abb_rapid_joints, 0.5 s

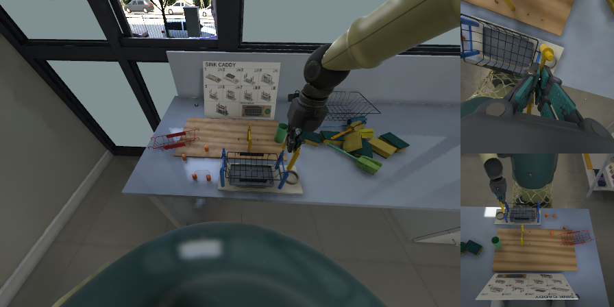R joints 169 13 20 132 -22 -43 28, 503 -130 215, 0 1 -100, 12 -99 -1, 5. Torso joints 480. Camera 126 12 575, 64 11 -76, 16 -99 0
MoveAbsJ [168.5,12.5,20.0,132.1,-22.5,-43.2,27.6], vmax, fine, tool0;
g_MoveTo 4.5;
Set_torso [480.4];

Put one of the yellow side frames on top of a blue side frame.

MoveAbsJ [168.4,12.4,19.9,132.4,-22.4,-43.1,27.6], vmax, fine, tool0;
g_MoveTo 0.0;
